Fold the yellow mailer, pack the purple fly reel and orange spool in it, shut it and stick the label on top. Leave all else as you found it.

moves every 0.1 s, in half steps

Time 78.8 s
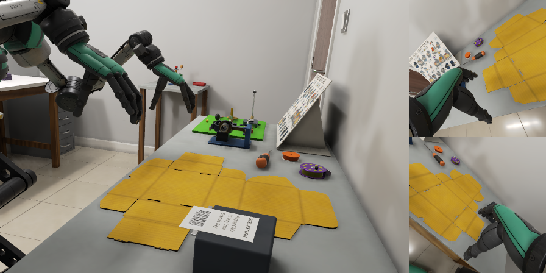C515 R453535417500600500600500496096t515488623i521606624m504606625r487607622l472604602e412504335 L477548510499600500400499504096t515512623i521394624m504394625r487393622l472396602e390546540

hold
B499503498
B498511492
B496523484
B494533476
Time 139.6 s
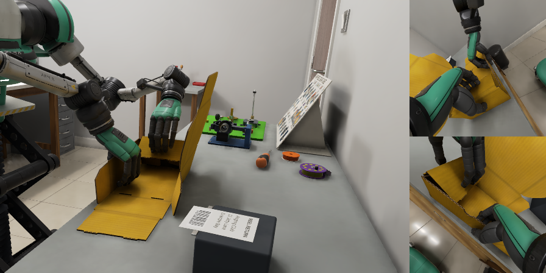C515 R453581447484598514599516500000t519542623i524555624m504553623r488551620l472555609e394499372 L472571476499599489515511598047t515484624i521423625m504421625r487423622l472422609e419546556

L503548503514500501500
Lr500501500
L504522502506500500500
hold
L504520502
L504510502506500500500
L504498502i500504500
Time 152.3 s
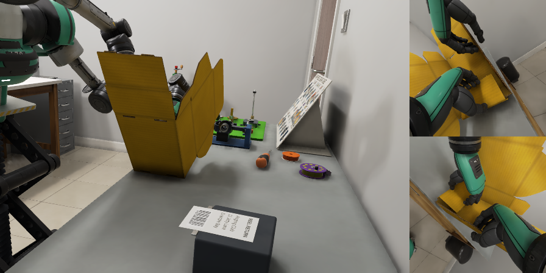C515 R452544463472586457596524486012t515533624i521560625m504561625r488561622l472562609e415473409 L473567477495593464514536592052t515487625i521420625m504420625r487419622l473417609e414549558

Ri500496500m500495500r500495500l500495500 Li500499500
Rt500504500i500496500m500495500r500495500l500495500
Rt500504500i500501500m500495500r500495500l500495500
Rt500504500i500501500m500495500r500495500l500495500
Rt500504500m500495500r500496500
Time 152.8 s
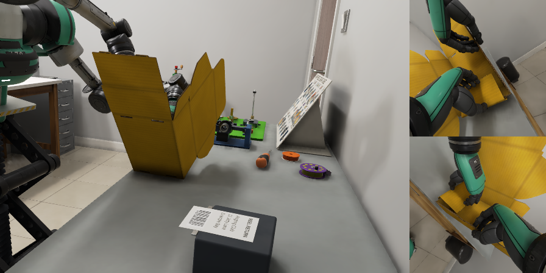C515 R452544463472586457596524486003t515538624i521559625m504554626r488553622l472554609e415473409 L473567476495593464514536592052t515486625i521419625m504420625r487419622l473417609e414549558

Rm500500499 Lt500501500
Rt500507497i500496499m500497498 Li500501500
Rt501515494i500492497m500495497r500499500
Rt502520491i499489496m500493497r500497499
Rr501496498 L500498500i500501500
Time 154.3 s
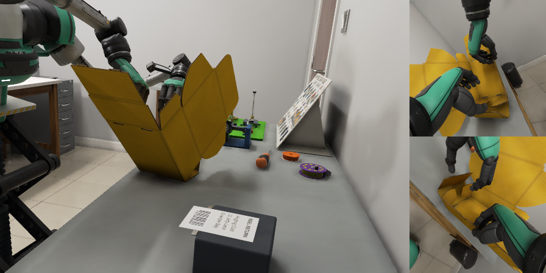C515 R451546459474591467597523488000t516541623i521556625m504553625r488549621l472553609e413474401 L475549487489590459502542591053t515487625i521419625m504419625r487419622l473416609e416545563

R493516464529502494500 L506498526491484518500r500499500
R493520464532502494500 L506500526491484518500i500499500r500499500
R491524465533500493500 L505500527493484519500
R491526465533500493500t500518493i499490496 L506498529493484519500t500501500i500499500m500499500r500499500l500499500
R491530465532500494500 L506500529491484518500
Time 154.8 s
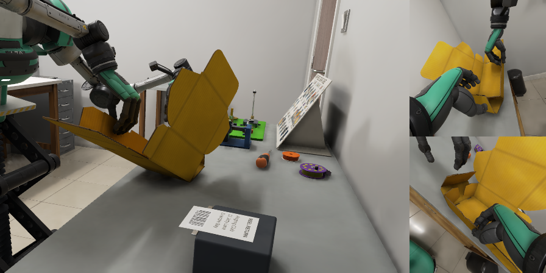C515 R449552451481598495598518494000t517541624i520557625m504553625r488549621l472553609e402479380 L476549494481584450481547586055t515488625i521418625m504418625r487418622l472415609e411546566

R494532468532500494500 L506500526491484518500t500501500i500499500m500499500r500499500
R494536471532500494500 L506500526493484519500
R494538474532500494500 L506498529491482518500t500501500i500499500m500499500r500499500l500499500
R495540475532500494500 L506500529491482518500
R496540480532500494500 L505500527491484518500t500502500i500499500m500499500r500499500
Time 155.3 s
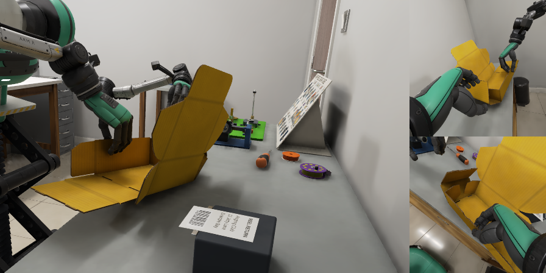C515 R448561446488596524599513498000t516541624i520557625m504553625r488549621l472553609e386490365 L478549501476576440460549578057t515489625i521417625m504417625r487417622l472414609e406548569

R496540483529500494500t499518492m500495497e453528472 L505500527490484519500i500499500
R496540485527500495500 L505500527493484519500i500499500m500499500r500499500l500499500
R498536488523500496500 L506500529493484519500i500499500
R498530491520500496500 L505498527493486516500
R498518494 L503500516495490510500
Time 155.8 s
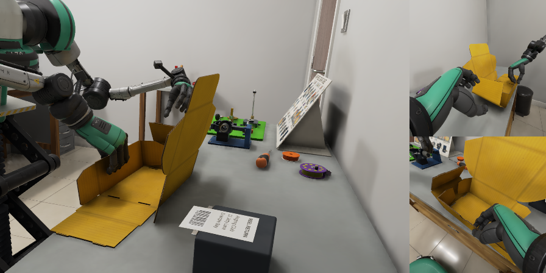C515 R448569444493589544600508501000t516541624i520555624m504553624r488549621l472553609e376497360 L479548508473568431442546567059t514490625i521416625m504416625r487416622l472413609e401549572

Ri500492497r500499499 L501500504498496504500
hold
hold
hold
hold
L499496498
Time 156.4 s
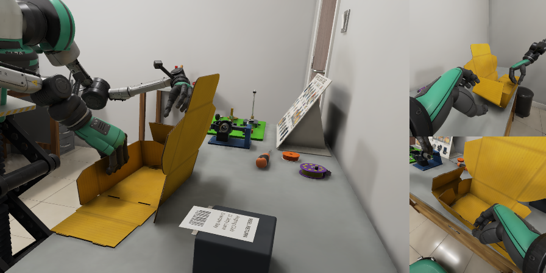C515 R448569444493589544600507501000t516541624i520555624m504553624r488549620l472553609e375498359 L479548508473567431441546567059t514490625i521416625m504416625r487416622l472413609e401549572

hold
hold
hold
R503508500488504505500t498516494i500494498m501496499 L520516486502494509500
R507508502475508505500t497514494i500495498 L539532472503490519500i500499500m500499500r500499500
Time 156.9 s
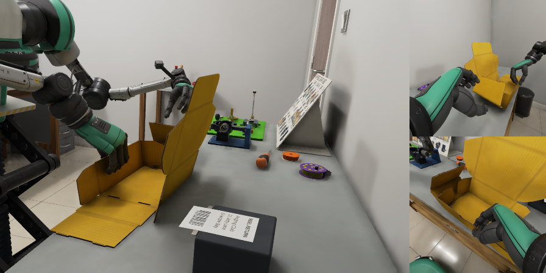C515 R448569444493591540600508499000t516540624i520555624m504553625r488549621l472553609e376498360 L481550506472567431438542566059t514490625i521416625m504416625r487416622l472413609e402549571

R510506502470510505500t497512495i500496499m500497499 L548540464504488523500
R511506501469512503500r500499500 L550540466504486523500
R513506502467512504500t498511496i500498500m500498500 L548538467504486523500
R513508502469512503500m500499500 L547536468504486523500t501501500
R507516502480508501500 L542536469505486522500
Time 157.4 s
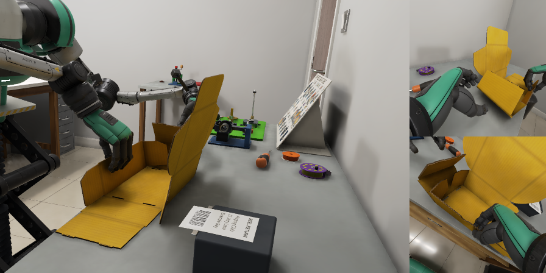C515 R450570444494599515599508487000t514539624i520555624m504553625r488550621l472553609e388496366 L493560497466562429423525559061t515491625i521415625m504415625r487415622l472413609e411548564

R503524500t499511496i500499499r500497499e519502513 L538534470504488520500
R500532497497500500500t499510497 L531532471504490517500t500501500
R500534497497500500500 L525530474503492516500
R500536497i500499500r501499500 L517528477503492513500
R499536498 L513524478502494512500
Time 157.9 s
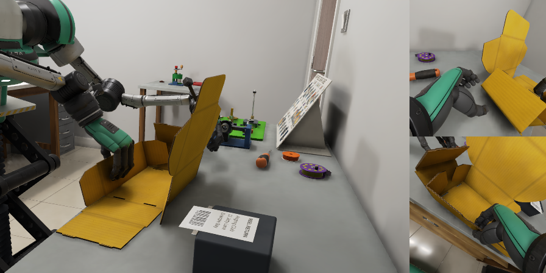C515 R451576443495599513599506487000t514539624i521556624m504554625r488549621l472553609e390498368 L499568490463559428416511553061t515492625i521415625m504415625r487415622l472413609e417547558

R497538500t500511496 L509524479503494510500
R496538498r500498499 L507522481502496509500
R494530500500502503500 L505514488500498506500
Rt502510497i500496499m501496499r500499500 L505504496500498503500
hold
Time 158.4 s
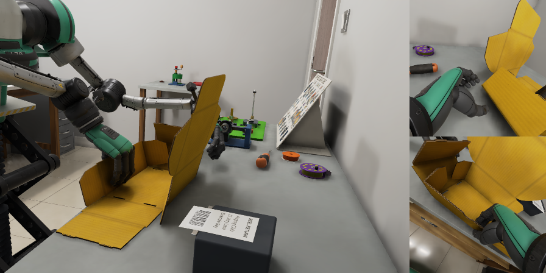C515 R452579443497599512599505487000t514540623i521556624m504554625r488550621l472553609e391500369 L501572487461557428414506551061t515492625i521415625m504415625r487415622l472413609e418547554

hold
hold
R493520501501500504500
hold
L501502502
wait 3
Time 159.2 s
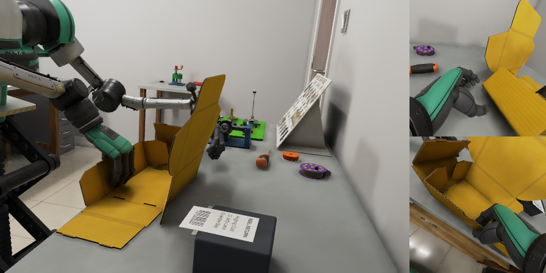C515 R452579443497599512599504487000t515541624i521556625m504555625r488551622l472553609e391500369 L501572488461557428414506551061t515492625i521415625m504415625r487415622l472413609e418547555

R497520500502500509500 L506500498
R502520499503500513500 L509500498
R506520498503500513500 L510500497
R507520496503500513500 L510502497
R506518498503500513500 L510500497
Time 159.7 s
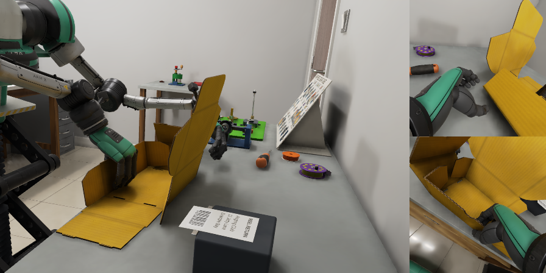C515 R453580443490599514599511487000t515540624i521555624m505553625r488550621l472553609e392500370 L502572487461557428414506551061t515492625i521415625m504415625r487415622l472413609e420547554

R503518497503500510500 L509500498
R502520499503500510500i500498499m500499500 L509502498
R502522499502500512500e509498508 L509502498
L509500498
hold
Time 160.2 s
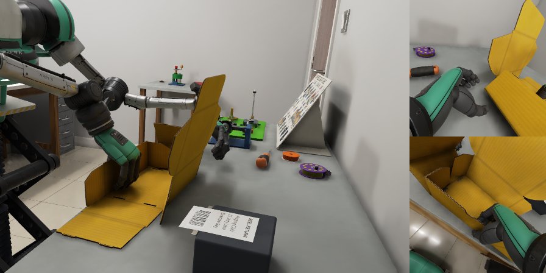C515 R453581443484597516598518488000t515539624i521554624m505551623r488549621l472553609e393499371 L504571487461557428414506551061t515492625i521415625m504415625r487415622l472413609e421545552

hold
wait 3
L503504500
hold
hold
hold
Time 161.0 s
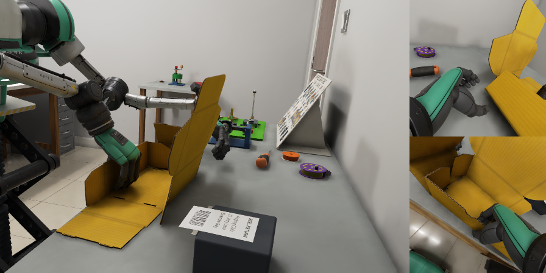C515 R453581443484597516598518488000t515539624i521554624m505551623r488549621l472553609e393499371 L504572487461557428414506551061t515492625i521415625m504415625r487415622l472413609e421545552

R497522500t502520492i500494498m500497500r500499500 L500506479495506504500
R497524500t504532484i499488495m500494498r500498499 L496508459490512506500
Rt505536480i499485493m500492497 L494508455491512508500
R496524498 L495504463493508511500
Rt505536480 L496502467495506512500
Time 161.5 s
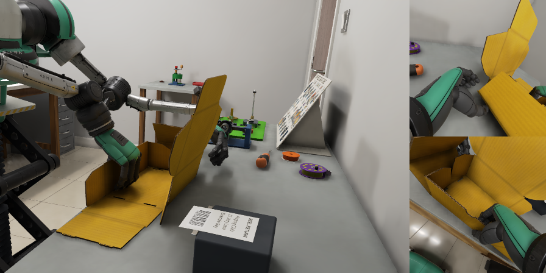C515 R454581443484597516598518488000t516539624i521552623m504550623r488548620l472553609e393499371 L502572478452549427418504557062t515492625i521415625m504415625r487415622l472413609e425544546

L495502470495506510500
L494502471495504507500
L496502474497502505500
L495502475498502507500t500499500
L496500477498502504500
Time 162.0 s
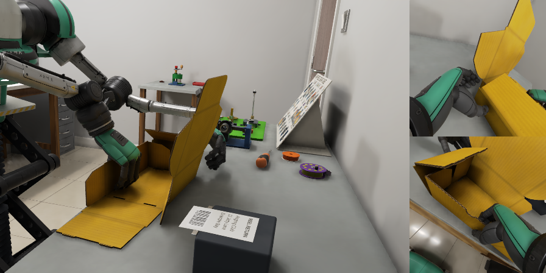C515 R454581443484597516598518488000t516539624i521552623m504550623r488548620l472553609e393499371 L500572471447544428420501560062t515492625i521415625m504415625r487415622l472413609e426543541

L496500477498502504500
L496500477
L492502488498502501500
L487504498
L485504504
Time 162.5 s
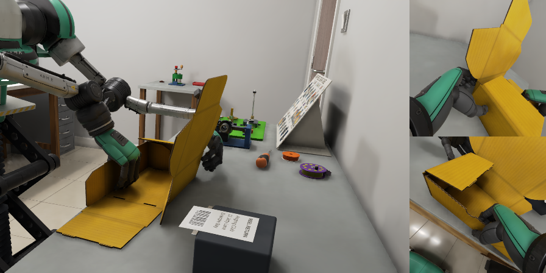C515 R454581443484597516598518488000t516539624i521552623m504550623r488548620l472553609e393499371 L497572468445542428421500561061t514491624i521415625m504415625r487415622l472413609e426544540

L485502504t501500500
L487502503
L486502502501500502500
Lt502500500
L497502500
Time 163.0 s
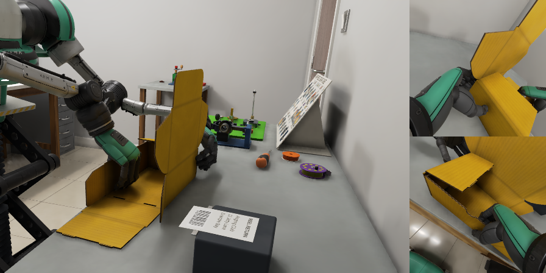C515 R454581443484597516598518488000t516539624i521552623m504550623r488548620l472553609e393499371 L493572469445543428421500561061t514491624i521414625m504415625r487415622l472413609e422547543

L502502499
hold
L504502499500496500500t502502500i499500500m500498500r500498500l500498500
L507502502503484497500t502503500
L509502508505470496500t502504500i500498500m500497500r500497500l500498499
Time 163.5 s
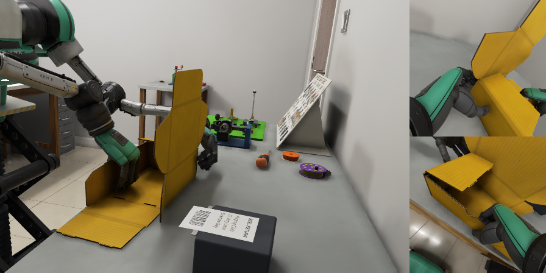C515 R454581443484597516598518488000t516539624i521552623m504550623r488548620l472553609e393499371 L494572470451544425416500555065t516494624i520414625m504414625r487413622l472411609e420549544

L509500511503462495500l500499500
L506500510502460493500t501503500i501497500m500498500r500497500l500498499
L498500513499462493500t501503500i500497500m500497500r500497500l500496499e439528536
L489498515495464494500i500497500m500497500r500497500l500496499
L479498518491464492500t500504500i500496500m500496500r500496500l500496499
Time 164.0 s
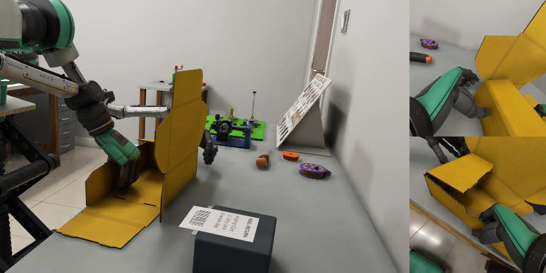C515 R454581443484597516598518488000t516539624i521552623m504550623r488548620l472553609e393499371 L495571474482546413403506523073t515498624i521410625m504410625r487409622l472407608e405556553

L473496520488464492500r500498500
L468496522487466490500t501507500i500495500m500495500r500495500l500496498
L467496520485470489500t501505500i500498500m500498500r500498500l500498499
L469496516488478486500t502507499i500497500m500496500r500496500l500497499
L475496511491486484500m500498500r500498500l500499500
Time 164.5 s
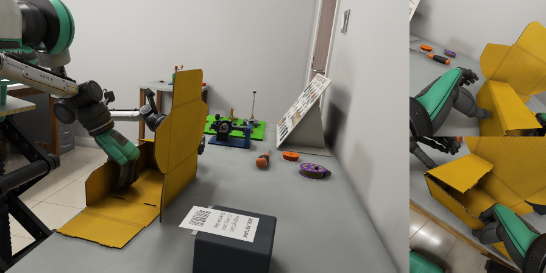C515 R454581443484597516598518488000t516539624i521552623m504550623r488548620l472553609e393499371 L487568479510536407402519497083t514503624i521405625m504405625r487404622l472403606e383562556

L480496504496496480500l500499500
L485496497501504476500t502500500i500501500r500501500l500501500
L489494491505512472500t501493501i500503500m500502500
L492494488508518469500t501487502i500506501m500504500r500503500l500502501
L494494487510520468500t501478501i500511501m500507500
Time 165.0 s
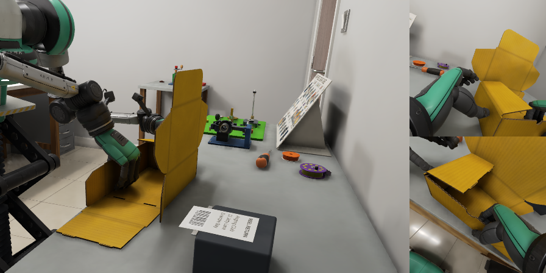C515 R454581443484597516598518488000t516539624i521552623m504550623r488548620l472553609e393499371 L483566479511536407409542505074t514496625i521408626m504406625r487405622l472404606e379562557

L497494487510520468500t501478500i500511501m500507500r500503500l500503501
L495492488510520468500t502478498i500512500m500507500l500502501
L497492490510522468500t501488497m500505499
L497490490510522468500t501499499i500501499m500502499r500501500l500501500
L495492488510520468500t500508500i500499499m500504500r500508500l500505501
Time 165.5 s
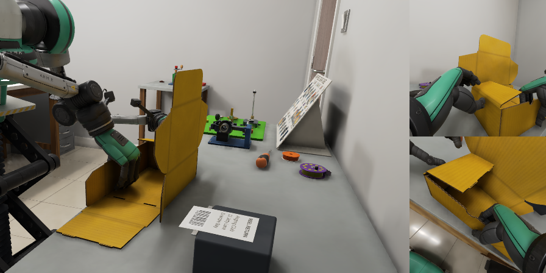C515 R454581443484597516598518488000t516539624i521552623m504550623r488548620l472553609e393499371 L481563476505542409429565526042t515474623i521421626m504414625r487408622l473407608e384563552

L494492490508520469500t500519501i500492499m500499500r500505500l500504501
L494494490509522471500t501514501i500499500m500504501r500509500l500507501
L495496488509524471500t502518500i500494500m500497500r501500500l500500501
L498496488509524471500t502510500i500499500m500500501r500501500l500501501
L499498490509526474500t502511500i500496500m500496500r500496500l500498500
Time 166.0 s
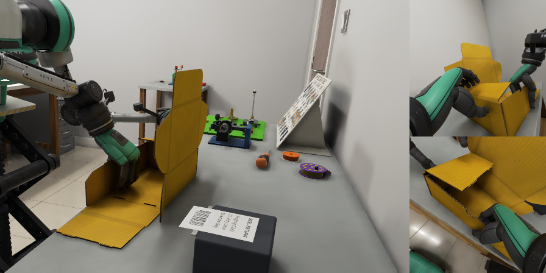C515 R454581443484597516598518488000t516539624i521552623m504550623r488548620l472553609e393499371 L479562474499548413456578544066t515495624i521415625m504415625r488414622l472411609e392562551

L499500490509528477500r500498500
L499500490510530478500t501504500l500498499
L499502490510530478500t501500500
L499502490509530479500t500498500
L501502492509530479500t500497500
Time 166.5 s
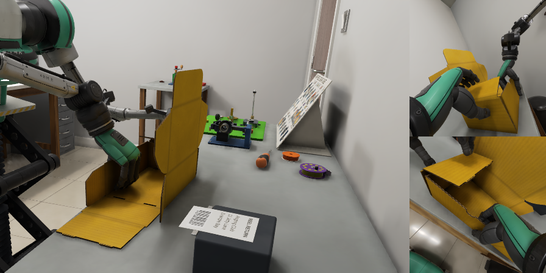C515 R454581443484597516598518488000t516539624i521552623m504550623r488548620l472553609e393499371 L478562472487557419487580558072t516500624i521413626m504413625r488412622l474414610e405557549

L501502492510532478500t499496500
L499502490510532478500t499495500
L501502489509530479500t499494501
L501502489509528479500
L502502493505518488500t498494501
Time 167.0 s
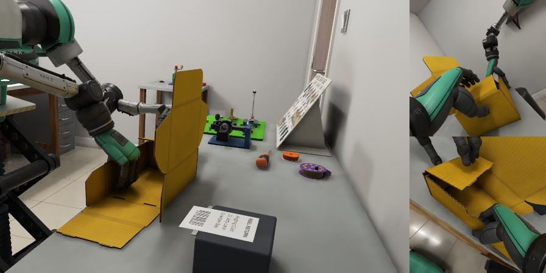C515 R454581443484597516598518488000t516539624i521552623m504550623r488548620l472553609e393499371 L477562471478567429519575564068t516496625i521413626m504413625r488412622l474414610e417550546

Lt498495500
hold
L503500497500500500500
L503502497502500499500t499500500i500502500m500502500r500502500l499498499
L502504496512500495500t500493500i500504500r500506500l499502499
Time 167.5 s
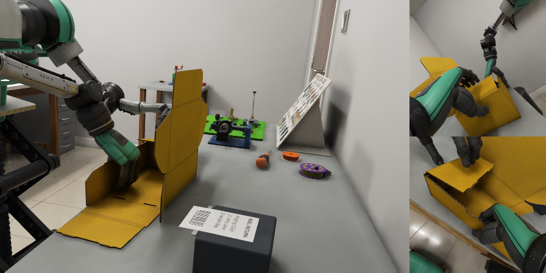C515 R454581443484597516598518488000t516539624i521552623m504550623r488548620l472553609e393499371 L477562470478568430521573565065t515494625i521414625m504413625r488413622l473414610e419549545

L502508493523500493500
L504508492528500492500t500492500i500503500m500502500r500505500l499503499
L504508492528500492500t500493500i500503500m500503500r500504500l499502499
L501510492529498491500i500503500m500504500l500503500
L501510492529498491500t499494500i500504500m500504500r500503500l500503500
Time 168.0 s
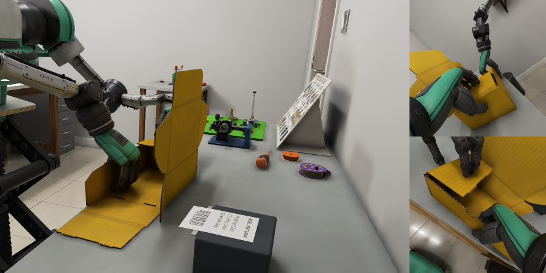C515 R454581443484597516598518488000t516539624i521552623m504550623r488548620l472553609e393499371 L477565470485585450525553581054t516487625i521419626m504417625r488421622l472419609e421547548

L501510492529500491500t499494499i500504499m500504499r500503500l500503500
L501512492529500491500t499494499i500504499r500504500l500503500
L502512490529500491500t499494499i500504500m500504500r500504500l500504500
L502512490529500491500t499494499i500504500
L501514492526500494500r500502500
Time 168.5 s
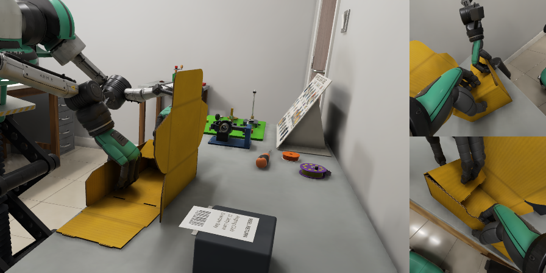C515 R454581443484597516598518488000t516539624i521552623m504550623r488548620l472553609e393499371 L477568469492596474529527592045t516483624i521424625m504422625r488426622l472424609e424543549

L501516492522500495500t499496500l500501500
L502518493519500494500t500499500i500499500r500499500l500499500
L500522494517500496500t499501500r500498500l500498500
L500528494516500497500t500496500i500501500m500501500r500502500l500502500
L503532497515500496500t500489499i500505500m500503500
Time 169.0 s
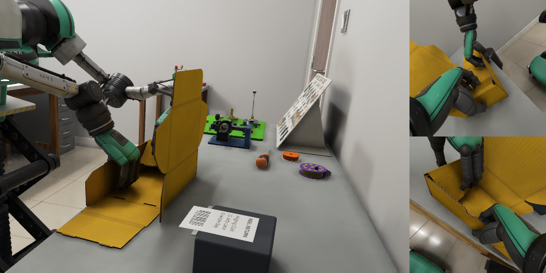C515 R454581443484597516598518488000t516539624i521552623m504550623r488548620l472553609e393499371 L477573469497600491530510595045t515483624i521424625m504423625r488426622l472424609e427541547

L504528502510500497500t502479496i500511499m500505499
L503522503507500499500t503469491i499515497m500508498
L503518500504500499500t503470491i499514497
L500520497506500498500t502475493i499512497m500506499r500502500l500502500
L498528491513502497500t502484496i500505499m500502500r500504500l500504500
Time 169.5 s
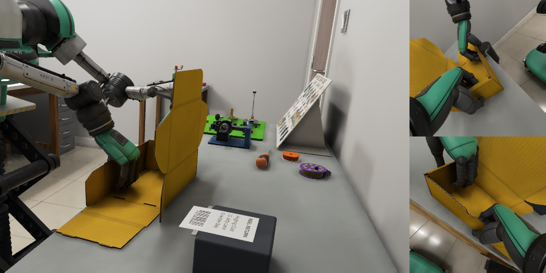C515 R454581443484597516598518488000t516539624i521552623m504550623r488548620l472553609e393499371 L478576472501600498529501596019t515469622i520439623m504432623r488429622l472427609e427541548

L498536488520502496500t501485496
L499528490514500498500t502483495i500501500m500501500
L499516493t502479493i500503499
L500510497t503473489i500507498m500504499
L500508497t503473489
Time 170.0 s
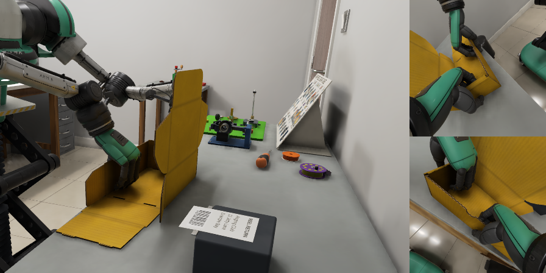C515 R454581443484597516598518488000t516539624i521552623m504550623r488548620l472553609e393499371 L478580472503600507529492595012t516465621i520442622m504435623r488432622l472430609e428540546

L500508497t504471488i500511497m500507498r500505500l500505500
L499506496m500506499l500506500
L499506496t503474489i500510497m500506499r500506500l500506500
L499506496t503474489i499513496m500505500r500505500l500505500
L500508497i499514494
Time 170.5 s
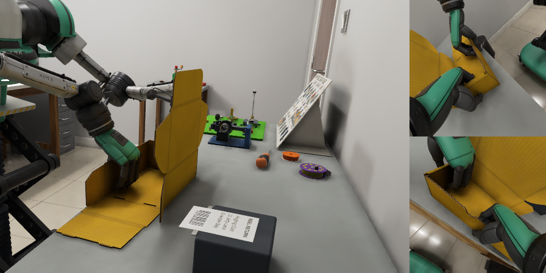C515 R454581443484597516598518488000t516539624i521552623m504550623r488548620l472553609e393499370 L479580474502600507529493595004t516461621i521442623m504441623r488439622l472437609e428540547

L499508498t503474488i499515494m500505499r500503500
L500508500494502502500l500501500
L502508499490502503500
L503508500487500506500i500516493r500505498
L502506499487500506500m501506497
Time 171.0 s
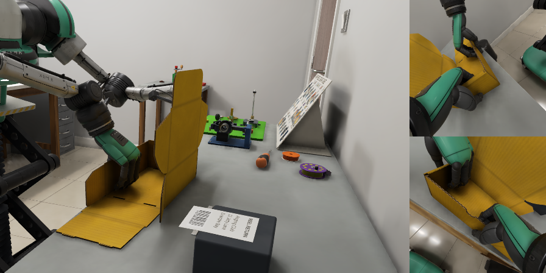C515 R454581443484597516598518488000t516539624i521552623m504550623r488548620l472553609e393499371 L479580474500600499530501595003t516460621i521442624m504441623r488441622l472439609e427541548

hold
hold
L500508497498512501500
L500510497498524501500
L500512497500528503500i498517493r500503499
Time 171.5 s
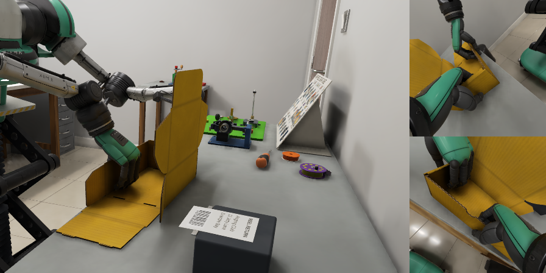C515 R454581443484597516598518488000t516539624i521552623m504550623r488548620l472553609e393499371 L479580474499600497540503592003t517460621i522441624m505442623r488443621l472439609e428541547

R496520498 L497514497501528502500i498518492r500501500
R496510498 L497518497t502476488r500499500
R494500500t503528486i499490495m501495498 L497524497501508502500
R494500500499500498500t501510497i500496499m500498499r500499500 L496530498t501475487i497515494m500503499r500499500
R497500500498500494500t500499500i500499500m500500499r500500499l500501500 L496534501r500502499
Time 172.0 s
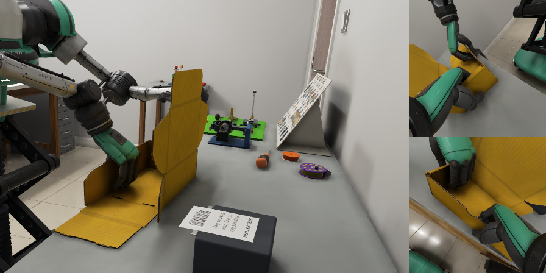C515 R453581443485598516598517488000t516540624i521554624m504551623r487549621l472553609e393499370 L479580474499600497549503587002t519459620i521440624m505442622r487442621l472439609e430539544

R499500498498500491500t500498500i500500499m500500499r500501499l500502500
R500502500497502490500t500498500i500501499m500501499r500502499l500503500
R500502500497500490500t499498500i500501499m500502500r500503500l500503500
R500496500497500490500t499493500i500505500m500507500r500507501l500506500
R502468499497502490500t499494500i500508501m500509501r500509501l500508500e495486494
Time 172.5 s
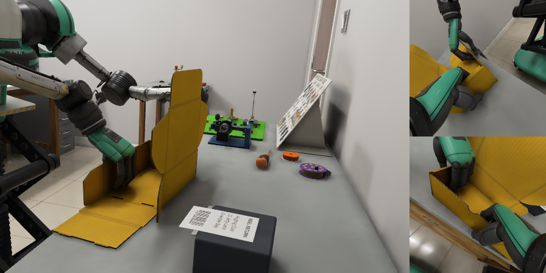C515 R452580443494599513599507487008t515534624i521558623m504556623r487554620l472558609e391500369 L479580474499600496549504587002t518458620i520440624m505442623r487444620l472439609e430539544

R502438499495504488500t500496500i500507502m500506502r500509501l500507500e492472491 L497532497
R502428496t500499500i500503501m500503502r500507501l500505500e489468491
R502432493499502496500i500501501r500503501l500501500e486466486
R503440485500498497500t500503500m500501500 L497532497501500502500
R502448472502494496500t500508499i499498500m501500500r500499500
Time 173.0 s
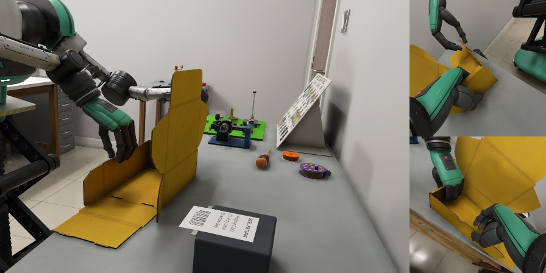C515 R452562441501599511599500487014t515533624i521563625m504561625r487562622l472564609e388493366 L479580474499600496549504587002t518458620i520440624m505442623r487444620l472439609e430539544

R504456449502486493500t500501500i500497500m500499500
R507468428502480487500t500506498i500496499m500498500r500498500l500498500
R509478408503474482500t500498500i500499500m500499500r500499500
R511488396503470479500t500502500i500499500r500498500l500498500
R517498394504468480500t501511496i499494498m500498499e400502475
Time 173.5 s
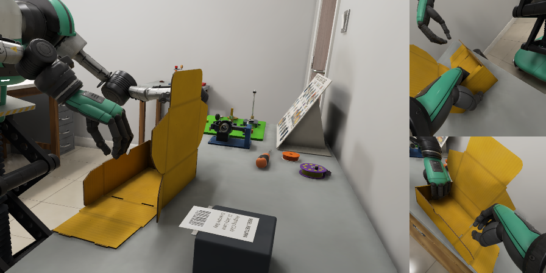C515 R454555420513598515599486508008t515537623i521560625m504560625r487559622l472561609e364492356 L479580474499600496549504587002t518458620i520440624m505441623r487444620l472439609e430539544

R523508397504470480500t500500501i500497500m500497500r500498500l501498500e422500485
R525514416503474482500t500503499i500498500m500498500e452504493
R522520434503480485500t499493503i501503502m500500501e476500497
R522522445502482487500t500501500i500499500m500499500e494500500
R524520448501482489500t500496502i500500501m500500501r500499500l500499500e500508500
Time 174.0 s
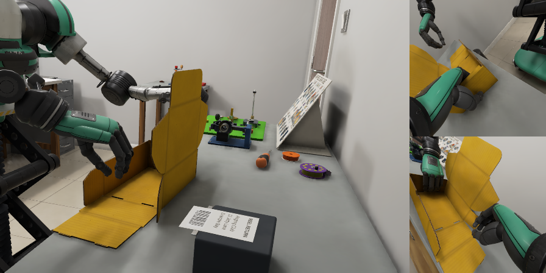C515 R459558401523595522592471527003t515539624i521558625m504557625r487558622l473560609e353492354 L479580474499600496549504587002t518458620i520440624m505441623r487444620l472439609e430539544

R528524453501484489500t500502499i500497499m500499499e506520500
R532526460501484489500t501511496i500493498m500497499e513534502
R533528464501482489500t500499500i500499500m500499500e514544504
R544532465501478486500t500500502i500498501m500497501r500495500l500495500
R565544466503474482500i500497501m500497501
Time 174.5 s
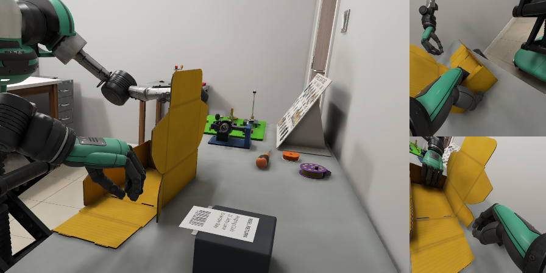C515 R469565391529591528582461542000t515540624i521555626m504555625r487555622l472557609e357501355 L479580474499600496549504587002t518458620i520440624m505441623r487444620l472439609e430539544

R581552481504472480500t500502501i500495500m500495500r500495500l500495500e571592534
R584554500504476480500t500504499i500496499m500498500e575600549
R573554527504484486500t502517493i499490496m500495498e569590557
R564550556501492492500t504530486i498484493m501492496e558566553
R545538559t503522490i498487495m501494497
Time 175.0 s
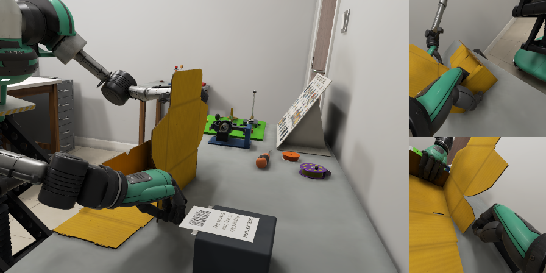C515 R487578398535586536569450553000t514546623i520553626m504550625r487551622l473553609e376523367 L479580474499600496549504587002t518458620i520440624m505441623r487444620l472439609e430539544

R523518530t502511496i499491497m500498499
R508504504t501501499i501496498m499500500
R503502497t501500499i502496499m499500500
Rt501500499i501497499
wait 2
R506506498
